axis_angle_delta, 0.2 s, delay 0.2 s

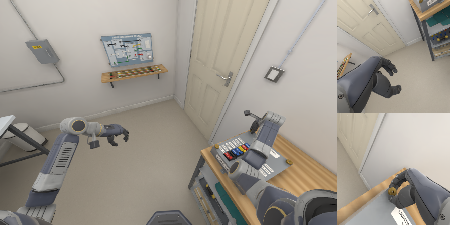R 548 -576 81, 0 0 -100, 73 -69 0, 16, tips 12 31 124, 23 61 125, 6 63 125, -10 43 56, -22 42 51. L 471 240 138, 0 0 -100, -62 78 0, 35, tips 15 -22 125, 24 -72 125, 6 -72 125, -10 -41 66, -21 -39 59. Base. Head -3 43. Camera 117 -4 672, 73 -4 -68, -5 -100 0

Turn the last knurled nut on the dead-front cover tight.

right position: -0.1 -0.2 0.0; rotation: 0.00 0.00 -1.00 9.4; gripper: 0.1; thumb: 0.9 3.2 -1.5; index: -0.3 -1.5 -0.6; middle: -0.1 -1.6 -0.8; ring: 0.0 0.0 0.0; little: 0.0 0.0 0.0
left position: 0.0 0.0 0.0; thumb: 0.0 0.1 0.0; index: 0.0 -0.1 0.0; middle: -0.1 0.0 0.0; ring: 0.0 0.0 0.0; little: 0.1 0.0 0.0
base: 0.0 0.0 0.0
